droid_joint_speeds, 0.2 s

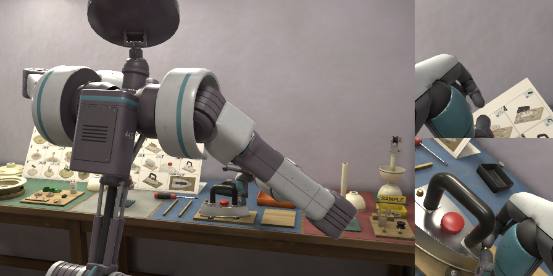R joints 48 46 -44 116 35 -70 31, 641 -159 61, -1 -1 -100, 93 36 -1, 0, tips 25 46 133, 27 70 136, 9 54 89. L joints 117 54 -101 106 37 -56 74, 848 246 343, 37 2 -93, -93 -4 -37, 5, tips 25 -40 134, 26 -77 136, 9 -54 92. Torso joints 507. Base. Camera -988 -625 677, 92 35 -20, 36 -93 0

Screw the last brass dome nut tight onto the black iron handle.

[-0.20, -0.51, 0.13, 0.15, -1.27, -1.25, 1.71, 1.00, -0.008, -0.037, 0.024, -0.008, 0.034, 0.027, 0.001, -0.001, -0.007, 0.00, 0.00, 0.00, 0.00, 0.00, 0.00, 0.00, 0.96, 0.000, 0.000, 0.000, 0.000, 0.000, 0.000, 0.000, 0.000, 0.000, 0.000, 0.000, 0.000, 0.00]
